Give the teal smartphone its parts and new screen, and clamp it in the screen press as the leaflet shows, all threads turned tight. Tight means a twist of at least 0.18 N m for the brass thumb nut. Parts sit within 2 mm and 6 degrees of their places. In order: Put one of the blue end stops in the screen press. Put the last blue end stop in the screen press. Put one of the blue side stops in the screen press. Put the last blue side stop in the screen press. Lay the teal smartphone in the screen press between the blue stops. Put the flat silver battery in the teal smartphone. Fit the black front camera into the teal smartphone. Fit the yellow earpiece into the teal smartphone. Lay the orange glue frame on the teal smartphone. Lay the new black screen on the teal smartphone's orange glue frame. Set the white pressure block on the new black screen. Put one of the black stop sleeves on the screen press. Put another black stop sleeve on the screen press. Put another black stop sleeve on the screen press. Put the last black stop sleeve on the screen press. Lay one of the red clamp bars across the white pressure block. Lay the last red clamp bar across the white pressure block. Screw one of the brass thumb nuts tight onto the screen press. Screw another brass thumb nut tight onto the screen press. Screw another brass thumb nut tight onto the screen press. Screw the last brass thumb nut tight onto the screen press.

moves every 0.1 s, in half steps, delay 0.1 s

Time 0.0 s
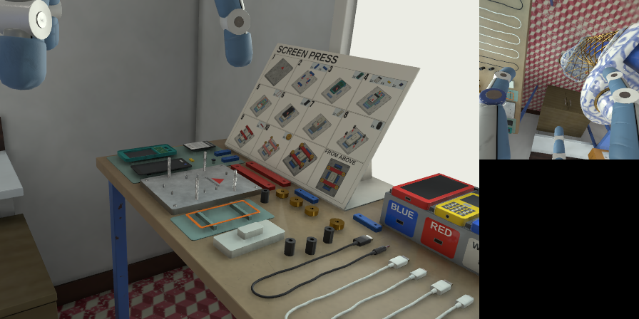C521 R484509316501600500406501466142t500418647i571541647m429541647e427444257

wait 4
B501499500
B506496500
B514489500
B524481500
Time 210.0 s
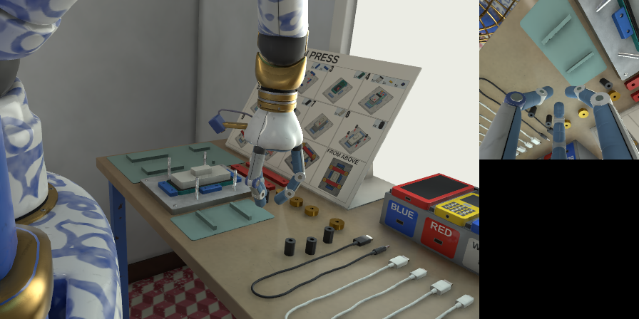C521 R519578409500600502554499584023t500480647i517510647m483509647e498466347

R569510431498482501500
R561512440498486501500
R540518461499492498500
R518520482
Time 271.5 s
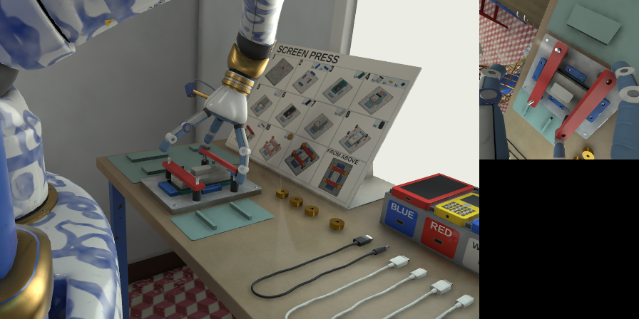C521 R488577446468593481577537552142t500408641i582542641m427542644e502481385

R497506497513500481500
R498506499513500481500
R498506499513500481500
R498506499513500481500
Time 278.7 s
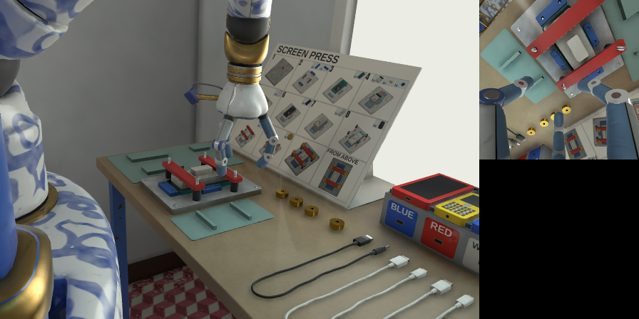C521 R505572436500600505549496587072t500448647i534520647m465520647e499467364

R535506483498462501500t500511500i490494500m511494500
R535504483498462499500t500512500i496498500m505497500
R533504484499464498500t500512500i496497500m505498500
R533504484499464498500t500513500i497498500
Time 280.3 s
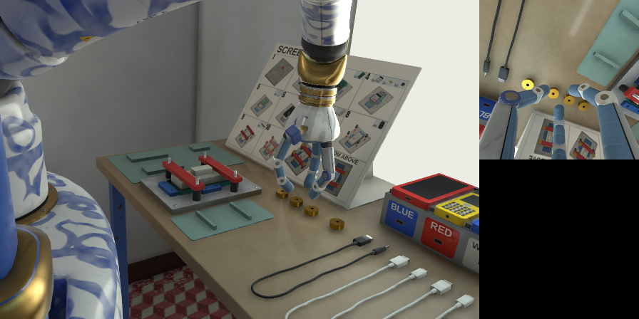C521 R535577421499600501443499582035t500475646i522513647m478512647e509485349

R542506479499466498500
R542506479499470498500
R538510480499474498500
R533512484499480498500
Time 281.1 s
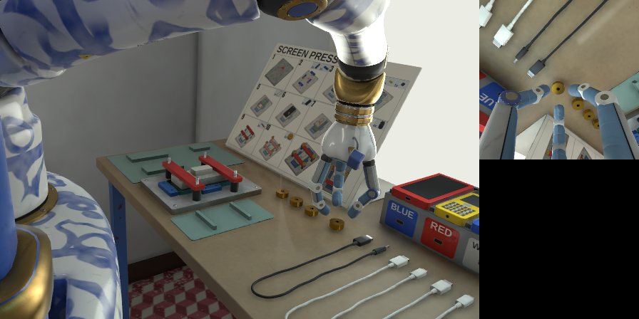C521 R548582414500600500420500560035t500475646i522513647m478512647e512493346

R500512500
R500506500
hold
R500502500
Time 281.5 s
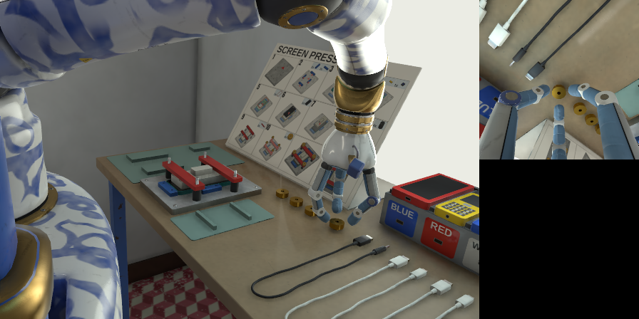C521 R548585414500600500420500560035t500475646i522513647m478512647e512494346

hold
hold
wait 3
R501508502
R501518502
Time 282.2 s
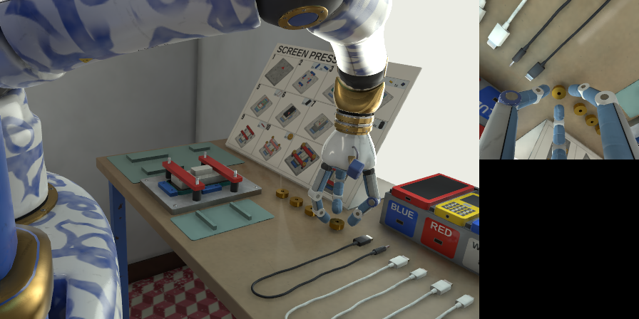C521 R548585414500600500420500560035t500475646i522513647m478512647e512494346

R500520500
R500516500e500498508
R500508500
hold
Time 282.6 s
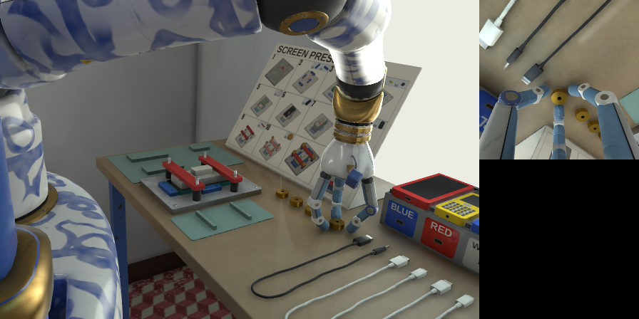C521 R548589414500600500420500560035t500475646i522513647m478512647e513496347

hold
Rt500503500i498498500m503498500
Rt500505500i496497500m505497500
Ri496497500
Rt500505500i495498500m505497500
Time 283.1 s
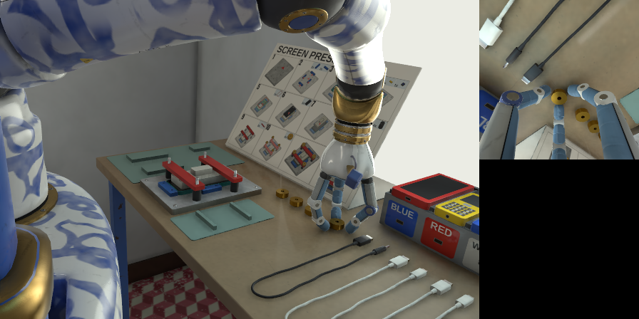C521 R548589414500600500420500560030t500477646i521512647m480511647e513495347

Rt500505500i495498500m505497500
Rt500505500i495498500m505497500
Rt500502499i497498498m504498498
Rt500504497i493495496m508496495
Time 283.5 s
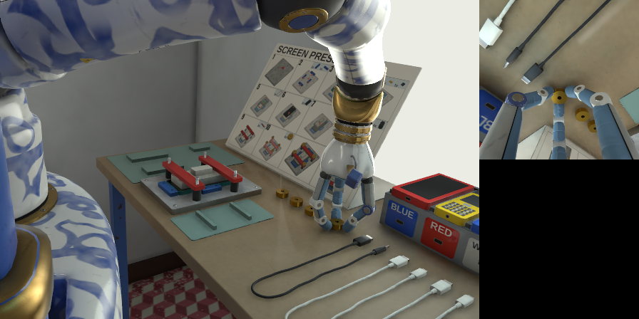C521 R548589414500600500420500560022t500482647i517510648m484509648e513495347

Rt500508496i489493494m512493493
Rt500509496i489494494
R498496501m510494495
R496482501
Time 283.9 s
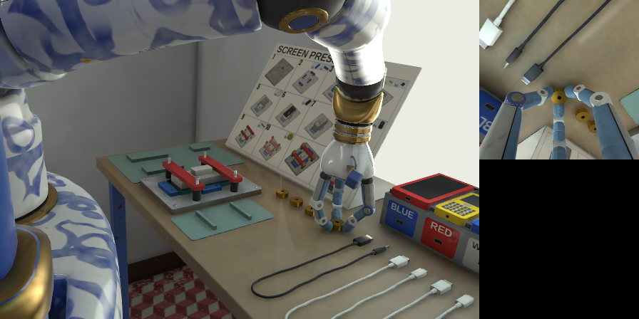C521 R548589414500600500420500560020t500482646i516509647m485508646e513495347

R489466504500496500500
R459462508500474500500
R427466516500450500500
R414472518500432500500
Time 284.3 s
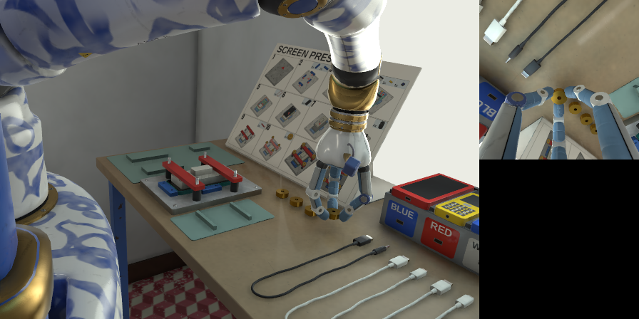C521 R544584415501600500415500553020t500482646i516509646m485508646e511491346

R414480520498422501500
R422484518498416501500
R426486516501414502500
R429486515501414502500
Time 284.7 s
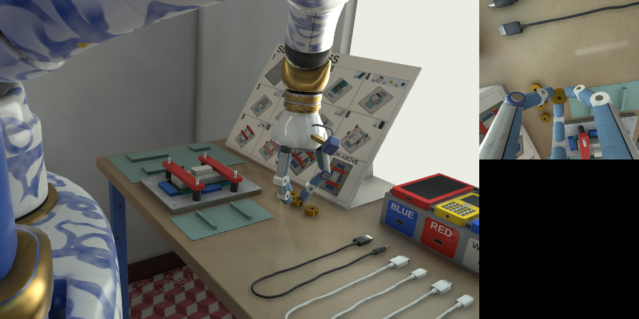C521 R526579419501600500400501500020t500482646i516509646m485508646e509486345

R429484515498416501500
R429484515498416501500
R427486516501416502500
R424486517501416502500
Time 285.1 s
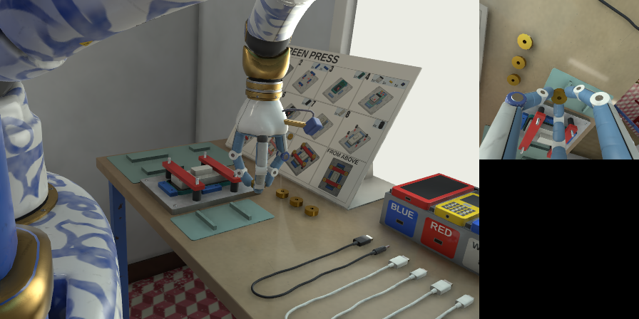C521 R511576423502600500419501441020t500482646i516509646m485508646e509485346

R420484518499418502500
R416482519498428501500e504504528
R420486518500440500500
R445502511501464502500
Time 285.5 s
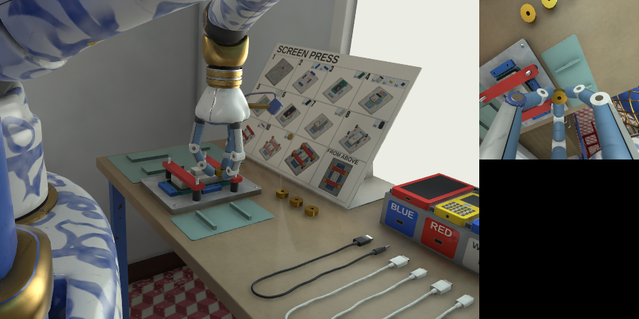C521 R494572427501600500467501406020t500482646i516509646m485508646e509485350

R473514506501486502500
R492512502501496502500
hold
R500500500
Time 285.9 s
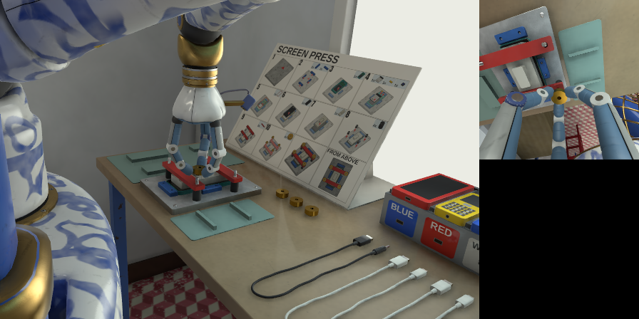C521 R486574428501600501484501401020t500482646i516509646m485508646e510486354

R500500500
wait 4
R498502499502500499500t500512494i486491492m514493492
R496504499i485491492m515492492
R496508499502500499500t500512494i484491491
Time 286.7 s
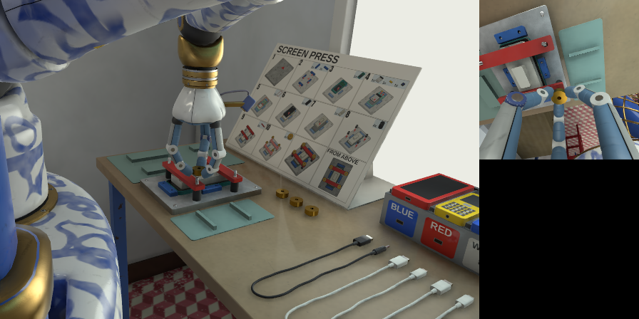C521 R486574428501600501484501401020t500482646i516509646m485508646e510486353

R498512501m515492492
R500514500
R500514500500502500500
R500510500500512500500
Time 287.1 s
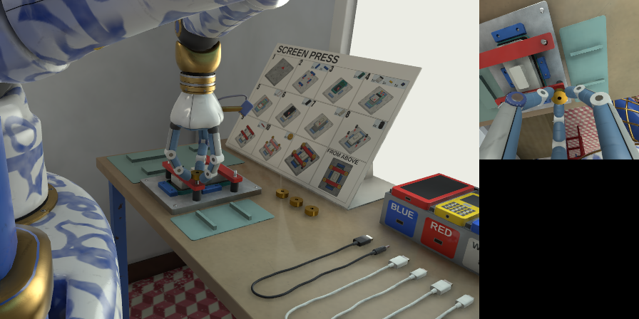C521 R485576428501600502484502401019t500483646i516509646m485508646e511487354

R500504500500526500500
R500500500500546500500
R501500502500568500500e496488507
R501500502500590500500
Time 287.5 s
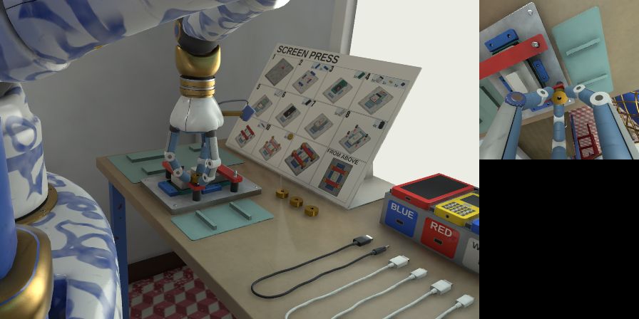C521 R485577428501600502465502406019t500482646i516508646m486508646e510486355

R501500502500606500500
R501500502500612500500e490478514
R502500499500614500500
R502500499500614500500
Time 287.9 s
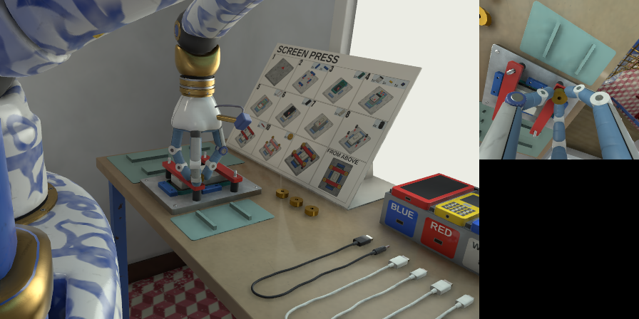C521 R485577429502600501411502454019t500482646i516508646m486508646e509482357

R500500500500614500500e486476515
R500500500500614500500
R502500499500614500500
R502500499500614500500
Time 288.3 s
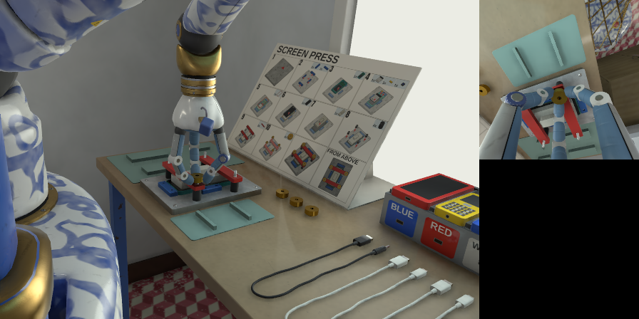C521 R486577429501600499407501537019t500482646i516508646m486508646e506476360

R502500499500614500500e485476511
R502500499500614500500
R500500500500614500500
R500500500500614500500
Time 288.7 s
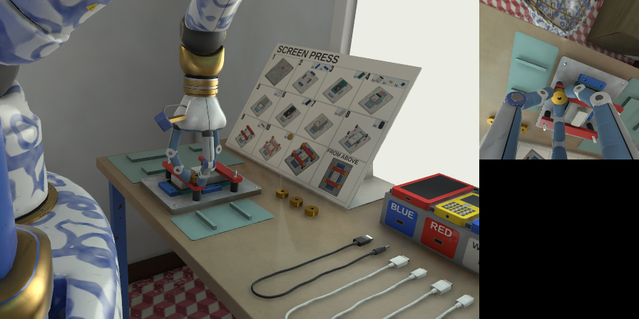C521 R486577428500600499466501594019t500482646i517508646m486508646e502470362

R499500498501614502500
R499500498500614500500
R499500498500614500500
R500500500500614500500
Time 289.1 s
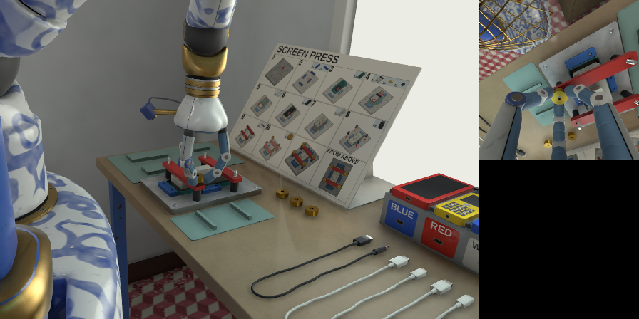C521 R486577428498600499548501588019t500482646i517508646m486508646e496464365

R498500501500614500500
R498500501500614500500
R498500501500612500500
R498500501500612500500
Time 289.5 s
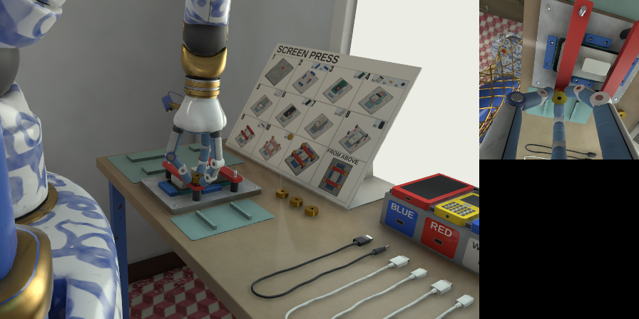C521 R486577428498600501598502521019t500482646i516508646m486508646e489457369

R498500501500614500500e479484513
R496500501500614500500e490494503
R496500501500608500500
R497500503500582500500
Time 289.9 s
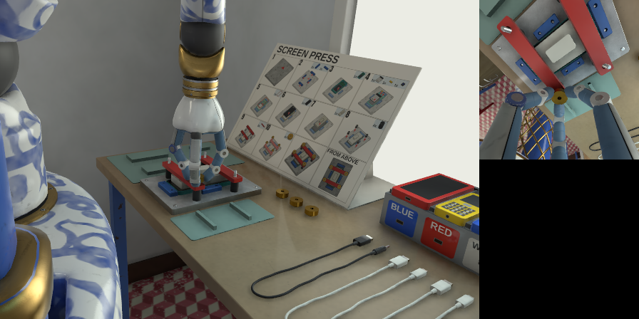C521 R486577428499600503581502441019t500483646i516509646m486508646e484453372

R499500502500552500500i483492491m513491492
R498500501500524500500
hold
hold
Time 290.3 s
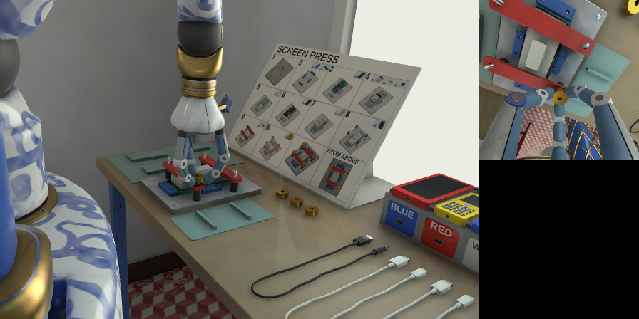C521 R485577428500600503549502413019t500483645i517509646m486508646e480451375

Rt501508497i487494494m510493495
R498500501500496500500t500503499i495498498m504498498
R500500500500490500500t500499500i501500500m499500500
R500502500500484500500i501500500m499500500
R500502500500464500500t500498500i501500500m499500500
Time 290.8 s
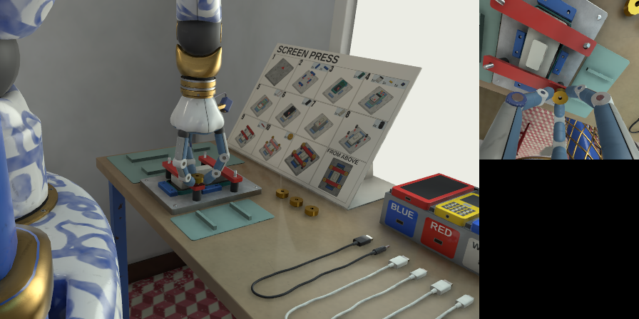C521 R485577428500600503551502414021t500482646i518510646m485509646e480451375

R500500500500442500500t500498500i502501500m498501500
R502500499500416500500
R502500501500394500500i501500499
R502498499500386500500t500499500m498502500
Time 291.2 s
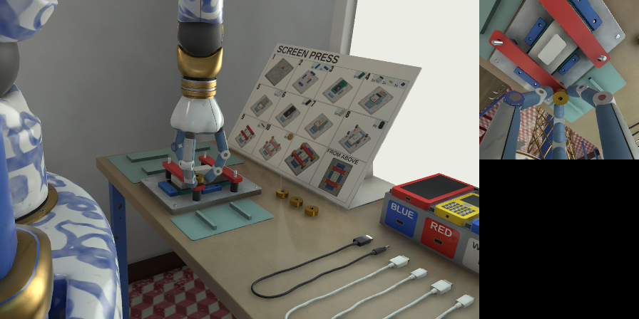C521 R485577428500600502582502442026t500480646i520511647m483510646e485453372

R500498500500384500500t500498500
R500500500500384500500m498501500
R500500500500384500500i500500501
R500500500500382500500t500499501
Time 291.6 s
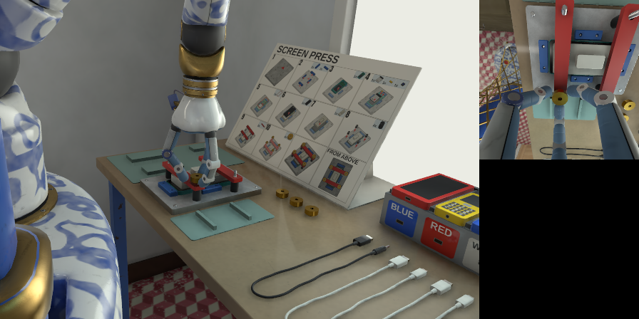C521 R485577428498600501597501524029t500478646i520511646m481511646e493460366

R500500500500382500500
R502500499498384501500e535540483
R500500500498384501500
R501500502500384500500
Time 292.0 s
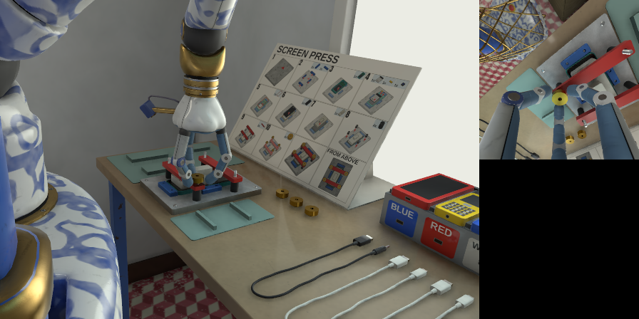C521 R485577428498600500544501590030t500477647i520511647m480511646e500468362

R500500500500384500500
R500498500499384498500
R500500500500384500500
R500500500500382500500
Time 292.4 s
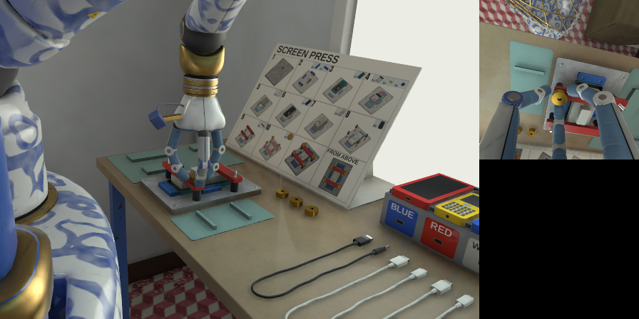C521 R486577428500600499460501592030t500477647i520511647m480511646e505475360

R500500500500382500500e516532491
R500500500499384498500
R500500500500384500500
R500498500500384500500
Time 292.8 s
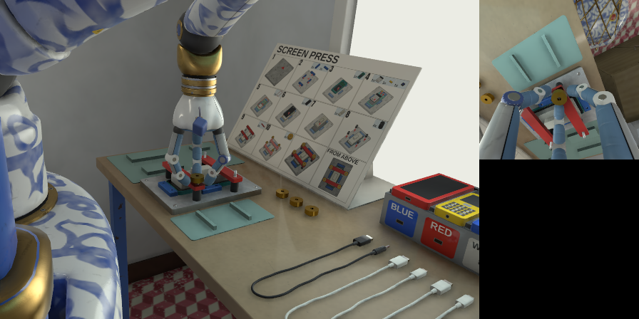C521 R486577428501600499404501528030t500477647i520511647m480511646e508481358

R500498500500384500500e512528490
R498500501500384500500
R500500500500382500500
R500500500500382500500e497496497
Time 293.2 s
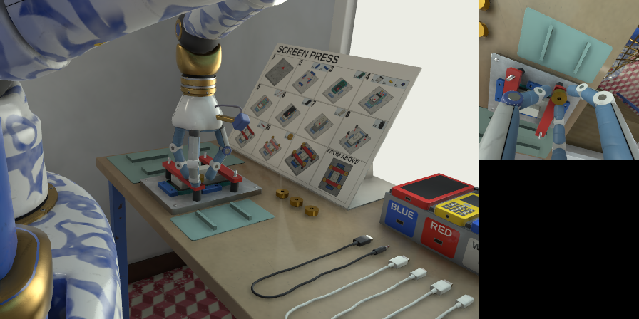C521 R485577428501600501416502445030t500477647i520511647m480511646e510487355

R500500500500388500500
R500500500502416499500
R500500500502448499500
R500498500500476500500
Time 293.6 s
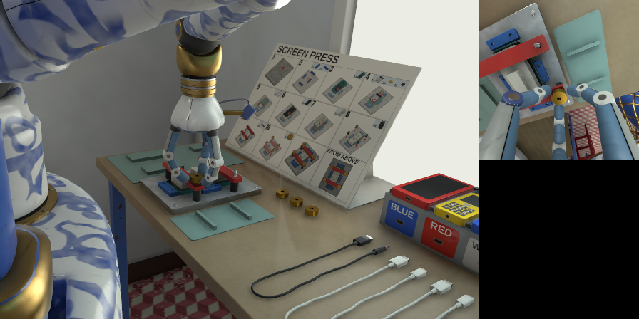C521 R485577428501600502479502402030t500477647i520511647m480511646e511487354

hold
hold
hold
R500500500500502500500t500506500i495498500m504498500
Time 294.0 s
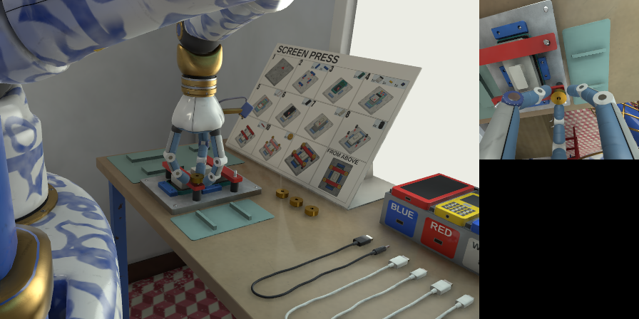C521 R485577428501600502489502401030t500477647i520511647m480511646e511488354

R500500500500504500500
R500500500500508500500t500506500i495497500m504498500
R500500500500516500500t500501500i495497500m500499500
R500500500500536500500t500504498i497498498m503498498
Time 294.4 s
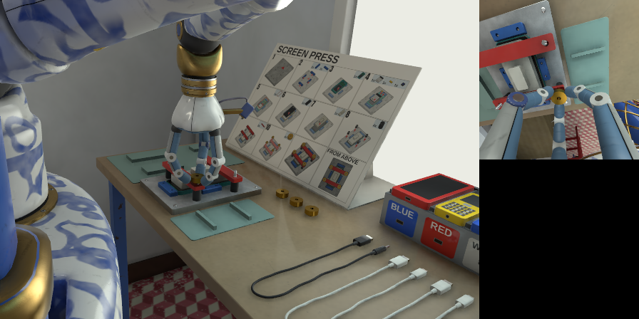C521 R485577428501600502485502401023t500482648i516509647m483511647e511488354

R500500500500558500500t500509496i491495495m509494495
R500500500500584500500t500511495i488494493m513492494
R500500500500604500500t500511495i487493493m512491494e491480513
R500500500500614500500t500512494i486492492m513491493
